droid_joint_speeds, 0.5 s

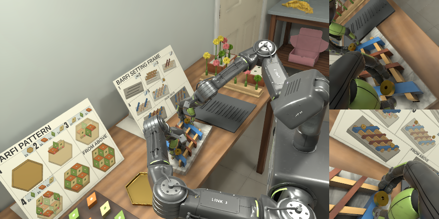R joints -42 124 43 123 71 -73 93, 461 -299 71, -1 0 -100, 88 -47 0, 33, tips 15 23 124, 24 72 125, 6 71 125, -10 42 58, -22 41 52. L joints 97 10 -91 76 122 -65 -46, 447 -99 69, 0 1 -100, 29 96 1, 35, tips 16 -22 124, 24 -73 125, 6 -71 125, -10 -42 58, -22 -41 52. Torso joints 274. Base. Camera 157 746 932, 29 -75 -59, -95 -32 -7

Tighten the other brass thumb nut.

[0.16, -0.40, -0.15, -0.21, 0.63, 0.75, -2.14, 0.63, -0.001, -0.001, 0.000, 0.000, 0.000, 0.000, 0.000, 0.000, 0.000, 0.000, -0.003, 0.006, -0.001, 0.000, 0.001, 0.71, 0.00, -0.77, 0.67, -0.74, 0.90, 2.34, 0.63, 0.000, 0.000, 0.000, 0.000, 0.005, 0.000, 0.000, 0.000, 0.000, 0.000, 0.004, 0.005, -0.001, -0.001, 0.008, -0.001, 0.000, 0.000, 0.000]
